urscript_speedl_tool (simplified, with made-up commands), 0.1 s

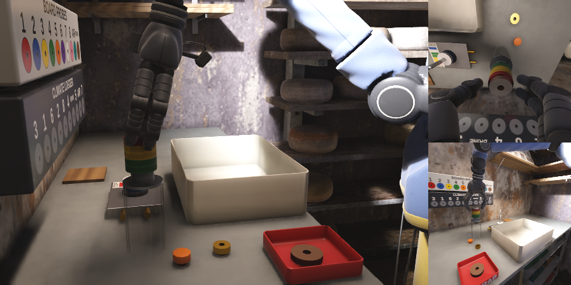R -125 138 650, -27 96 -5, 18 0 -98, 68, tips 0 -46 177, 15 44 178, -15 44 178. Base. Camera 1222, 0 24 97, 100 1 0

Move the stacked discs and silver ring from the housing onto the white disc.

speedl(in_tool([0.039, 0.006, 0.133, 0.00, 0.00, 0.00]), a=5)
rq_move(141)
set_thumb([0.000, 0.000, 0.000])
set_index([0.000, 0.000, 0.000])
set_middle([0.000, 0.000, 0.000])
set_base([0.000, 0.000, 0.00])
